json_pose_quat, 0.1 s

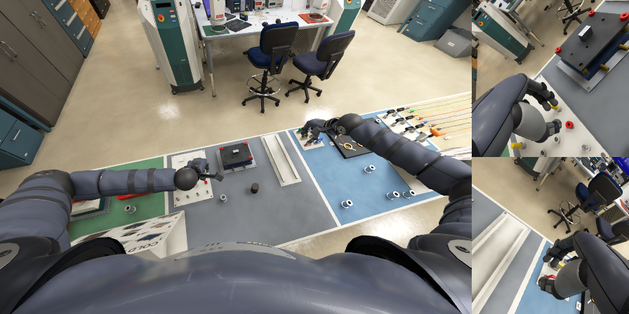R 575 -337 152, 0 0 -100, 97 24 0, 25, tips 15 27 125, 24 67 126, 6 66 125, -10 40 66, -22 39 60. L 422 139 87, 1 0 -100, -100 1 -1, 21, tips 15 -29 124, 24 -65 125, 6 -65 126, -10 -41 65, -21 -39 59. Base. Head 0 59. Camera 118 0 734, 52 0 -85, -1 -100 0
{"right": {"position": [0.575, -0.337, 0.152], "rotation": [0.002, 0.614, 0.789, 0.000], "gripper": 0.025, "thumb": [0.015, 0.027, 0.125], "index": [0.024, 0.067, 0.126], "middle": [0.006, 0.066, 0.125], "ring": [-0.010, 0.040, 0.066], "little": [-0.022, 0.039, 0.060]}, "left": {"position": [0.422, 0.139, 0.087], "rotation": [0.005, -0.704, 0.711, -0.002], "gripper": 0.021, "thumb": [0.015, -0.029, 0.124], "index": [0.024, -0.065, 0.125], "middle": [0.006, -0.065, 0.126], "ring": [-0.010, -0.041, 0.065], "little": [-0.021, -0.039, 0.059]}, "base": [0.000, 0.000, 0.000], "head": [-0.006, 1.023]}

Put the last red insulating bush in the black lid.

{"right": {"position": [0.576, -0.337, 0.152], "ring": [-0.010, 0.040, 0.065], "little": [-0.021, 0.039, 0.060]}, "left": {"position": [0.413, 0.144, 0.068], "rotation": [0.002, -0.704, 0.711, 0.000], "ring": [-0.010, -0.041, 0.066], "little": [-0.021, -0.039, 0.060]}}
